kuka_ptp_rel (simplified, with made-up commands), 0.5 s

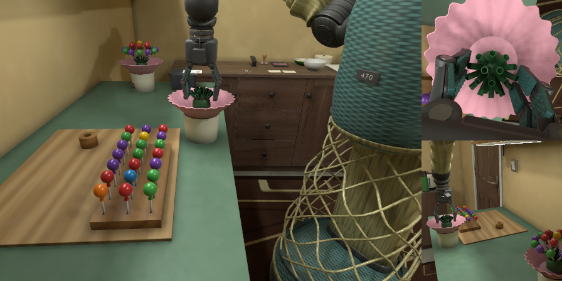R joints 143 50 32 130 -71 -63 6, 557 -262 144, -1 -2 -100, -80 60 0, 71. Torso joints 614. Camera 917 392 380, -46 -76 -46, -86 51 2

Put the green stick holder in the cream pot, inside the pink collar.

PTP_REL {A1 -0.12, A2 -0.15, A3 -0.20, A4 0.01, A5 -0.14, A6 0.31, A7 0.07}
GRIP(54.9)
